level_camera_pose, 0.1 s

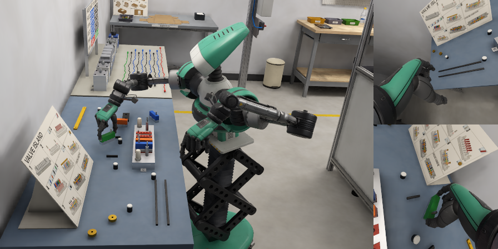R -304 811 1524, 0 100 0, -63 0 -77, 48, tips 15 4 125, 15 89 126, 6 45 62, -10 42 56, -22 42 51. L 74 675 1169, 0 100 0, 89 0 45, 59, tips 15 3 125, 15 -97 125, 6 -44 74, -10 -40 66, -21 -39 59. Base. Camera 897, 3 44 90, 100 -7 0
R424703631500600500437500423048t500500500i500500500m500500500r500500500l500500500 L519669542500600500589500545059t500500500i500500500m500500500r500500500l500500500 B500500500

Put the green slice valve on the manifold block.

R429702634501600500461500408033t501519499i501482500m500499501r500499501 Li500500501r500500499
